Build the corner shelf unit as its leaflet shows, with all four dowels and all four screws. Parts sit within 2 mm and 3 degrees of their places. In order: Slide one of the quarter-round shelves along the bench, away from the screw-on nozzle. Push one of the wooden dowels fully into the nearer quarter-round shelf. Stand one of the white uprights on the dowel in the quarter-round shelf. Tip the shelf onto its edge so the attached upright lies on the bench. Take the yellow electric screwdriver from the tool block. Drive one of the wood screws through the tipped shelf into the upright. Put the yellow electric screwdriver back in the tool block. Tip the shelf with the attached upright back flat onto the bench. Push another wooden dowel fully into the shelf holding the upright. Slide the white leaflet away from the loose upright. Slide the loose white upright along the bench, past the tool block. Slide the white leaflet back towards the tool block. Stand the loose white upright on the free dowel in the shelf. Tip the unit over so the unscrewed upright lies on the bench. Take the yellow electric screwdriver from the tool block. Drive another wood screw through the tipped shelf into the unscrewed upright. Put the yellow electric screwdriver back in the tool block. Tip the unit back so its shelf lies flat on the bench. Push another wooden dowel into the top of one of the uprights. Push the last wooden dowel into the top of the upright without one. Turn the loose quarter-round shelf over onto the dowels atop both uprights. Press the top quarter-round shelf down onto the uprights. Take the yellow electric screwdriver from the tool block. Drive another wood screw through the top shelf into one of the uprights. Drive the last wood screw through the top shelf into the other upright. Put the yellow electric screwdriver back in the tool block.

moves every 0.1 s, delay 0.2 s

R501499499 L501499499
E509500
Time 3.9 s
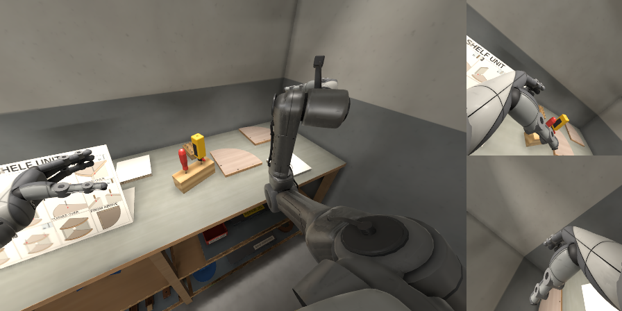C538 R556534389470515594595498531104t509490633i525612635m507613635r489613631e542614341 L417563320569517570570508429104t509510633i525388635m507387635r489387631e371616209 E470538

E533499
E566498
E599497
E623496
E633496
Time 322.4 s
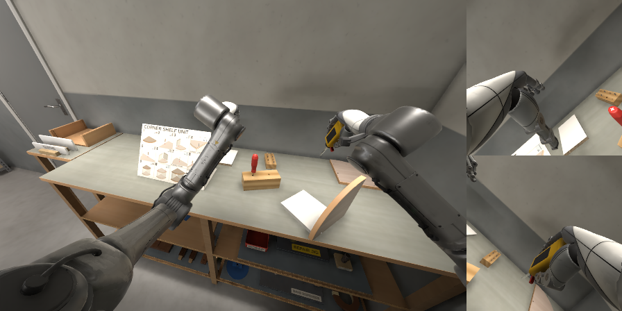C534 R585562375512584553501446584035t514523633i525574635m507574635r488571631e625590276 L497566409501585553468551420104t509510633i525388635m506387635r489387631e449608336 E520533

Rt505548480 B503511529
Rt505548480 B502505515
Rt505548480
Rt505548480
Rt505548480
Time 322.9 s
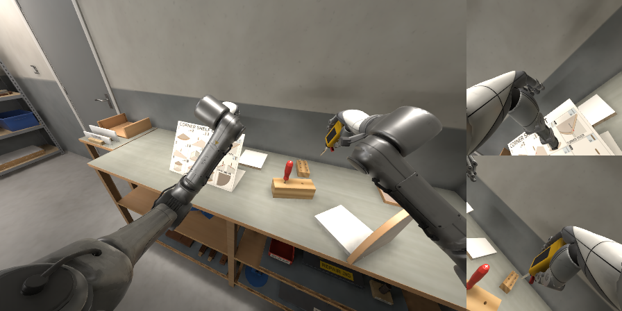C534 R585561375512584553501446584035t514523633i525574635m507574635r488571631e625590276 L497566409501585553468551420104t509510633i525388635m506387635r489387631e450608336 E520533

Rt505548480
Rt505548480
Rt505548480
Rt505548480
Rt505548480
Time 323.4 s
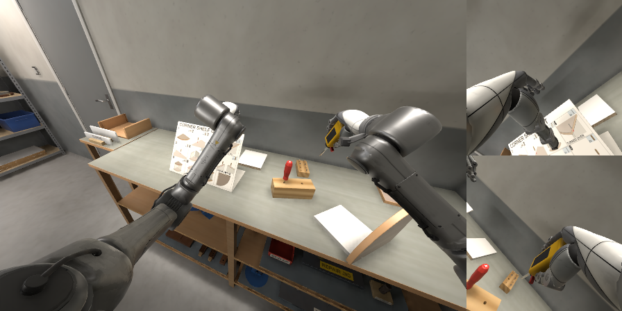C534 R585562375512584553501446584035t514523633i525574635m507574635r488571631e624590277 L497566409501585553468551420104t509510633i525388635m506387635r489387631e449608336 E520533

Rt505548480
Rt505548480
Rt505548480 E490500
Rt505548480r501492498 E465499
Rt505548480 E434498
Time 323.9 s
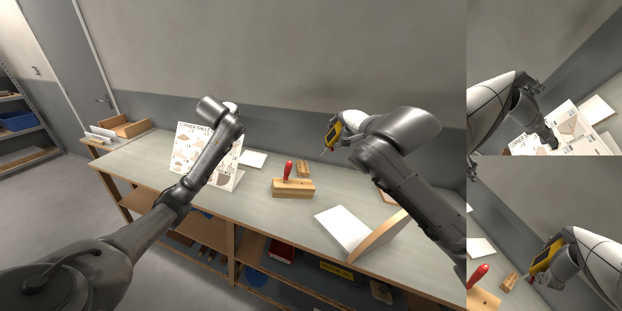C533 R584562376512584554501446584035t514523633i525574635m507574635r488571631e624590278 L496566409500585553468551420104t509510633i525388635m506387635r489387631e448608336 E520533

Rt505548480 E411497
Rt505548480 E409497
Rt505548480 E429498
Rt505548480
Rt505548480
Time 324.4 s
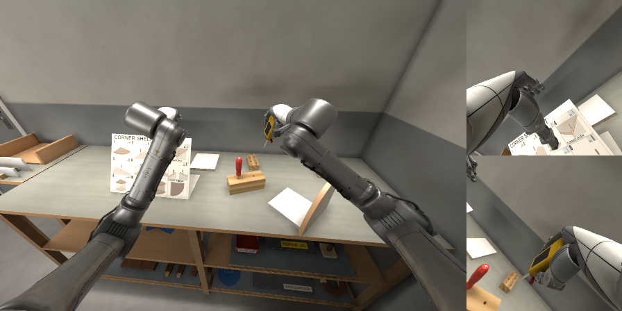C533 R528562396492584554471446579035t514523633i525574635m507574635r488571631e599590318 L433566396482585550498551414104t509510633i525388635m506387635r489387631e414608311 E499532

Rt505548480
Rt505548480
Rt505548480
Rt505548480
Rt505548480
R498500501498500499500t505548480
R494503506493500498500t505548480
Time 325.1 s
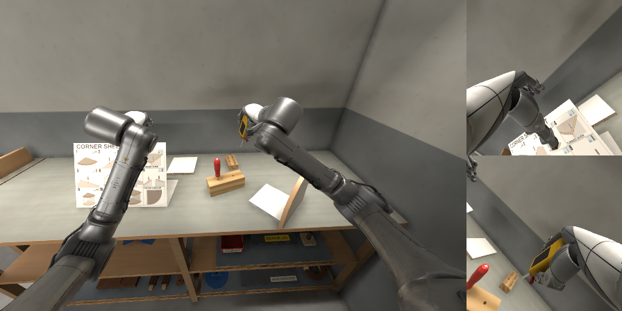C533 R511562398487584553463446576035t514523633i525574635m507574635r488571631e590590327 L416566389477585548507551414104t509510633i525388635m506387635r489387631e406608302 E493532

R489507512489501497500t505548480
R486509517486501496500t505548480
R485510518485501496500t505548480
R485510518484501496500t505548480m500484494
R486512518484501496500t505548480r500492497
